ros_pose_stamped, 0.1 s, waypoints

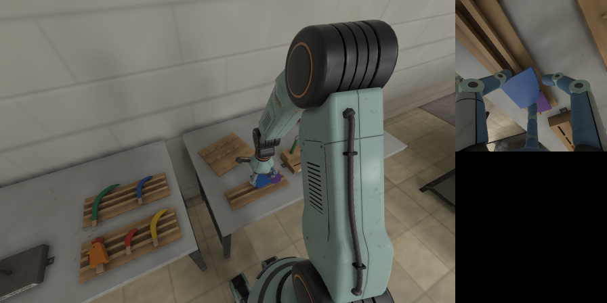R 372 -116 53, 0 -5 -100, 53 -85 5, 64, tips 0 -45 147, 25 14 144, -38 26 146. Base. Camera 44 179 720, 59 -26 -76, -40 -91 0
pose: {position: {x: 0.3719, y: -0.1165, z: 0.0532}, orientation: {x: 0.961, y: 0.276, z: -0.005, w: 0.026}}
gripper: {position: 0.0640}
thumb: {thumb_x: 0.0000, thumb_y: -0.0447, thumb_z: 0.1467}
index: {index_x: 0.0253, index_y: 0.0145, index_z: 0.1443}
middle: {middle_x: -0.0383, middle_y: 0.0256, middle_z: 0.1464}
base: {forward: 0.0000, left: 0.0000, turn_left: 0.000}

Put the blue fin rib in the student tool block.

pose: {position: {x: 0.3831, y: -0.1475, z: 0.0706}, orientation: {x: 0.943, y: 0.308, z: 0.083, w: 0.098}}
gripper: {position: 0.0500}
thumb: {thumb_x: 0.0000, thumb_y: -0.0346, thumb_z: 0.1449}
index: {index_x: 0.0252, index_y: 0.0143, index_z: 0.1444}
middle: {middle_x: -0.0280, middle_y: 0.0110, middle_z: 0.1435}
base: {forward: -0.0001, left: 0.0005, turn_left: 0.000}
